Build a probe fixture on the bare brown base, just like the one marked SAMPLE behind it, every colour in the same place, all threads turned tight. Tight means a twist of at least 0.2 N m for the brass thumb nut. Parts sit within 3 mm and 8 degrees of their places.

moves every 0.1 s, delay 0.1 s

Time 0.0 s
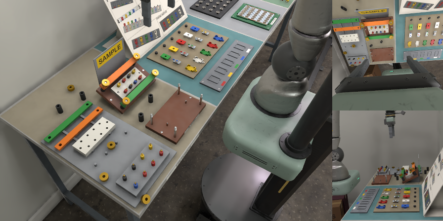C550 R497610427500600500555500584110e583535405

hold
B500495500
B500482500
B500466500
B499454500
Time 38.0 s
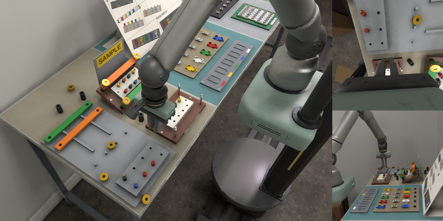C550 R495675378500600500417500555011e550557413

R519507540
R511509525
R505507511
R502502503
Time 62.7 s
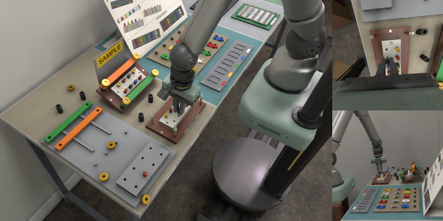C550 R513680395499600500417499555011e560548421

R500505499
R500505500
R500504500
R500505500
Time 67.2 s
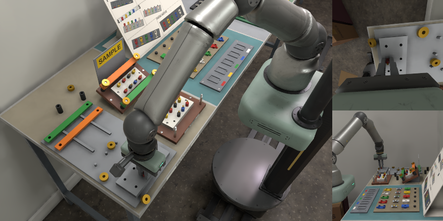C550 R487685340500600500417500555011e540575393

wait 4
R500491500
R501482502
R506478512
R511479525
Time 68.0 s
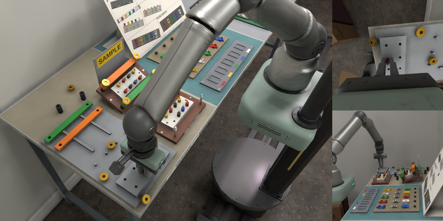C550 R487680341500600500417500555011e542571396

R518482540
R523487551
R526492556
R527495557
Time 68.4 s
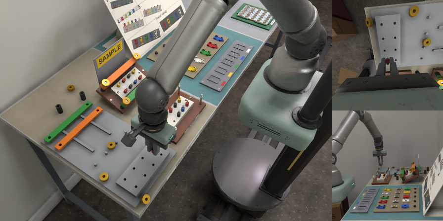C550 R494674357499600500417500555011e548560405

R526498556
R524501553
R519505542
R513508528
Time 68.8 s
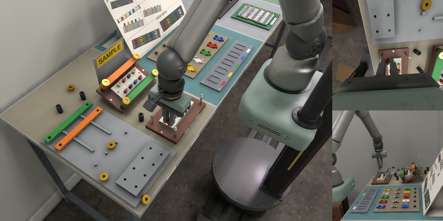C550 R505673381499600500417500555011e558550418

R506513514
R502516505
R500511500
hold
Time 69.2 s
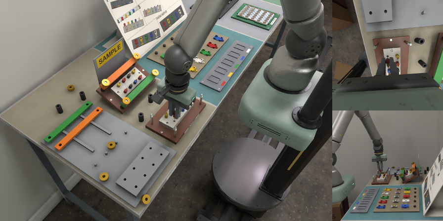C550 R509679389500600500417500555011e558550420

hold
hold
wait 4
R500502500
R499503500
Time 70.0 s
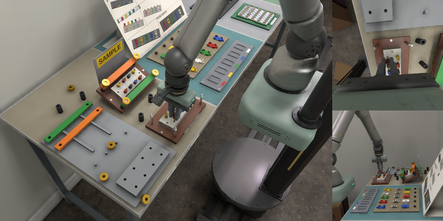C550 R509679389500600500417500555011e557550420

R499504500
R500504500
R500505500
R500505500
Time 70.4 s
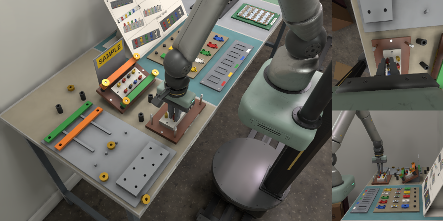C550 R509681389500600500417500555011e556551419

R500505500
R500505500
R500505500
R500504500
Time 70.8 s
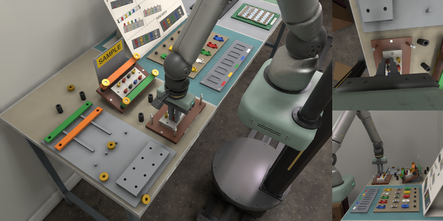C550 R509683389500600500417500555011e554552419

hold
hold
R500499500500500500513
R500497500
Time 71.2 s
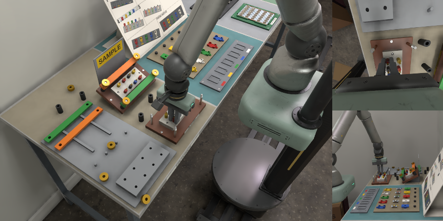C550 R509684389500600500417500555011e554552419

R500489500
R500481501500501500500
R497480505500506500500
R492483510500513500500
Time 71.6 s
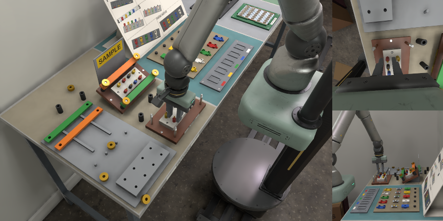C550 R509678389500600500418500557024e559549420

R485490521500525500500
R478495530500537500500
R474502537500544500500e492505500
R472506539500547500500
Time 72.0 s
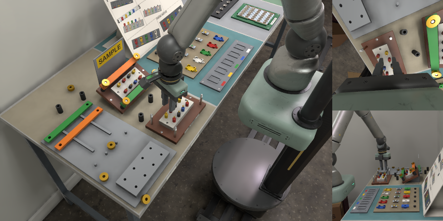C550 R501674400500600500450500587024e558549422

R473508537500546500500
R476511534500541500500
R483513524500529500500
R489512515500518501500
